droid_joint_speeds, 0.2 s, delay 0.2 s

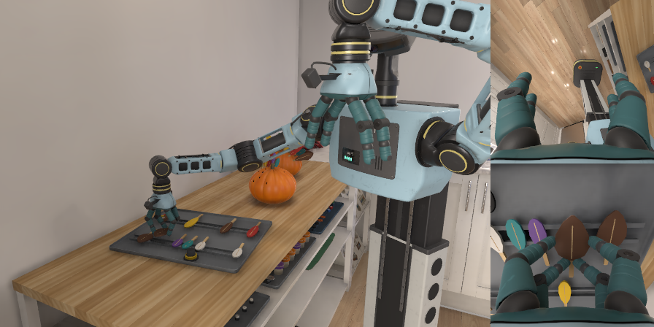R joints 42 47 -25 57 51 -92 44, 521 -495 50, 0 0 -100, 61 -79 0, 43, tips 19 -30 130, 19 29 131, -19 8 131, -19 -10 130. L joints 151 40 -127 86 -48 102 -54, 450 238 457, 0 0 -100, 0 -100 0, 112, tips 19 66 131, 19 -66 131, -19 -66 131, -19 66 131. Torso joints 761. Base. Camera 907 668 587, -51 -82 -25, -85 53 -1

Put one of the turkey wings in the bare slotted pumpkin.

[-1.33, 0.62, 1.00, 0.73, 1.06, 0.25, 0.41, 0.75, 0.001, 0.017, -0.007, 0.000, -0.023, -0.011, 0.000, -0.012, -0.007, 0.000, 0.022, -0.014, -0.01, 0.00, 0.00, -0.01, 0.00, 0.00, -0.01, 0.00, 0.000, 0.000, 0.000, 0.000, 0.000, 0.000, 0.000, 0.000, 0.000, 0.000, 0.000, 0.000, -0.001, 0.000, 0.000, 0.00]
